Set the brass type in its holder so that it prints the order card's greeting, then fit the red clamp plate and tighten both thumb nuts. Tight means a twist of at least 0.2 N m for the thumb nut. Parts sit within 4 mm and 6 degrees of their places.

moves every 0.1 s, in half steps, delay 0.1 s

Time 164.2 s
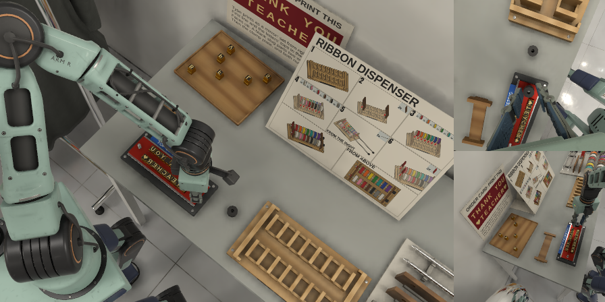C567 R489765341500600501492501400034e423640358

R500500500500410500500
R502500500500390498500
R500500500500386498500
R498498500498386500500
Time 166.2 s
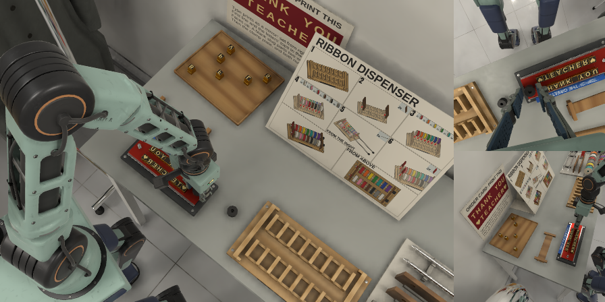C567 R489765341501600501421500562034e448619322

R500500500498388500500e511500486
R500500500500386500500
R500500500500384500500
R500498500500386500500
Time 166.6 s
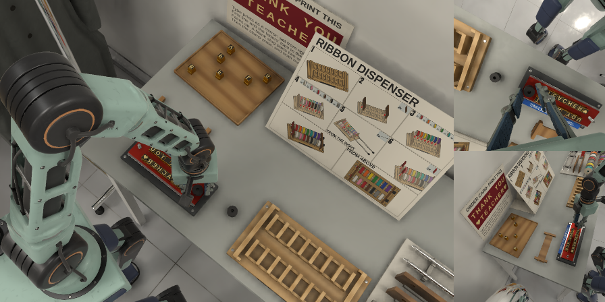C567 R489765341501600500402501481034e451618318

R500500502500388500500
R500500500500386500500
R500500500500386500500
R500500500500388500500e511500486
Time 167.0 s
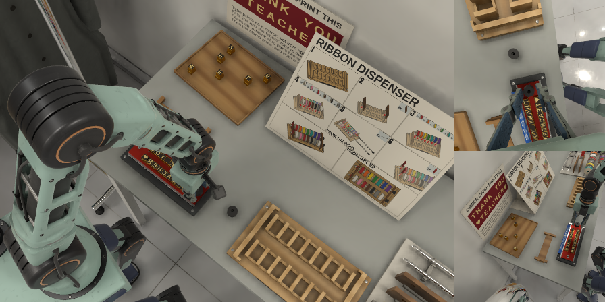C567 R489764341501600500451501413034e455618313

R500500500500388500500
R500500500500386500500
R500500500500394500480
R500500500500436500500
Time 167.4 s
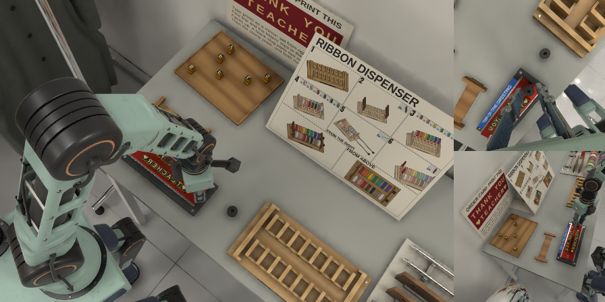C567 R489764341500600500533500406034e458619310

R500500500500476500500
hold
hold
hold
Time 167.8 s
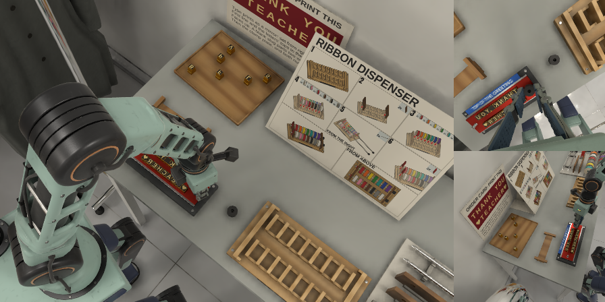C567 R489764341501600500552500414025e459619308

R500500498500510500500
R500500498500550500500
R500500498500592500500
R500500498500610500500
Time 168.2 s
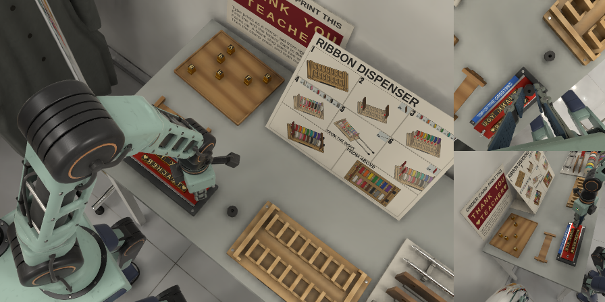C567 R489764341501600500528500404025e458619309

R500500498500614500500
R500500498500618500500
R500500498500614500500
R500500498500614500500
